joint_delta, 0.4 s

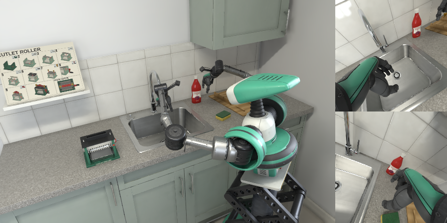R joints 114 68 -72 115 67 -106 83, 500 -309 1136, 15 8 -98, 73 -68 6, 40, tips 15 9 125, 16 84 126, 6 43 74, -10 40 66, -22 39 60. L joints 108 27 -73 74 99 -72 17, 587 -6 1109, -19 -23 -95, -79 61 1, 37, tips 15 -21 125, 21 -73 125, 4 -72 126, -13 -73 122, -27 -75 109. Torso joints 210. Base. Camera -219 1095 1805, 53 -71 -47, -82 -57 -7

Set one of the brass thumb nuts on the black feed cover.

R500499500500500499501501t500500500i500500500m500500500r500500499l500500500 L500501500500500500500500t500500500i500500500r500500500l500500500 B454417492
